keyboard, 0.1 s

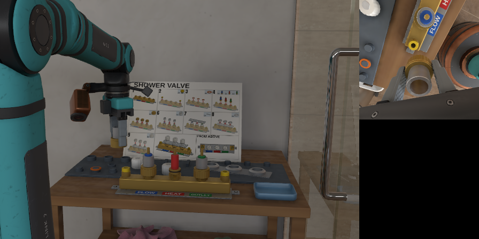R -166 273 1135, 1 100 -1, 50 -1 -86, 45. Camera 421, 0 19 98, 100 -1 0

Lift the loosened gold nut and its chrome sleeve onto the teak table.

> a13 f15 x13
